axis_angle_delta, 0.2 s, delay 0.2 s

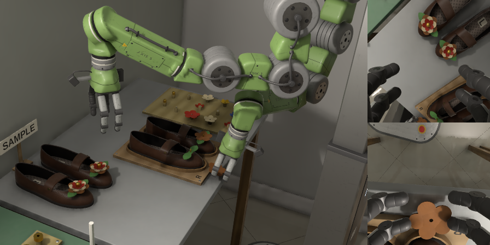R 213 194 6, 20 4 -98, -27 96 -2, 45, tips 18 -31 131, 18 30 131, -18 31 131, -18 -31 131. L 429 479 240, 0 0 -100, 85 -52 0, 77, tips 18 47 147, 18 -47 147, -18 -47 147, -18 47 147. Base. Camera -336 1298 883, 46 -73 -50, -82 -56 6

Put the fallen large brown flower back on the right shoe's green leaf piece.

right position: 0.9 0.1 3.2; rotation: -0.13 0.72 0.68 8.7; thumb: 0.0 -0.1 0.0; index: 0.0 0.0 0.0; middle: 0.0 -0.1 0.0; ring: 0.0 0.2 0.0
left position: 0.0 0.0 0.0; gripper: 7.8; thumb: 0.0 0.1 0.0; index: 0.0 0.0 0.0; middle: 0.0 -0.1 0.0; ring: 0.0 0.0 0.0
base: 0.0 0.0 0.0
